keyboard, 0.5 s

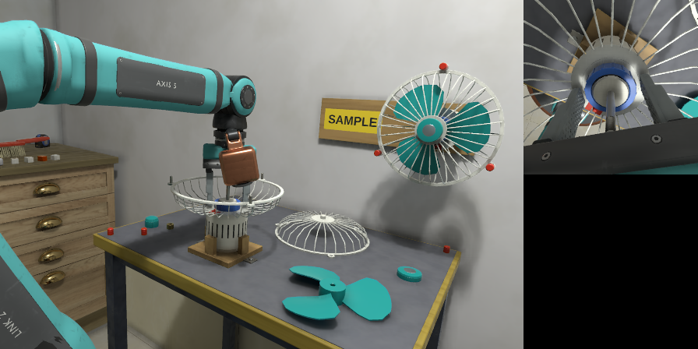R -63 213 749, 0 100 0, 99 0 15, 66. Camera 1185, 1 20 98, 100 -6 0

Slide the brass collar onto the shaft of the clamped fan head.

> a12 r48 w14 k2 q9
